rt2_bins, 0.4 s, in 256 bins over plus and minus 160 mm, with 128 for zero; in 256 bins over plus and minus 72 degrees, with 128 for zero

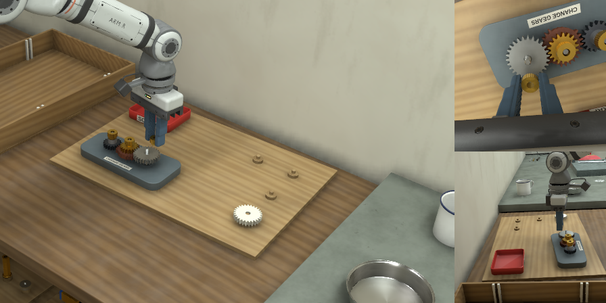R 621 -175 91, 0 0 -100, 17 99 0, 21. Base. Camera -466 -998 948, 72 43 -54, 55 -83 9

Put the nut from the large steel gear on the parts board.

0 143 125 131 128 128 72 231 128 128 128
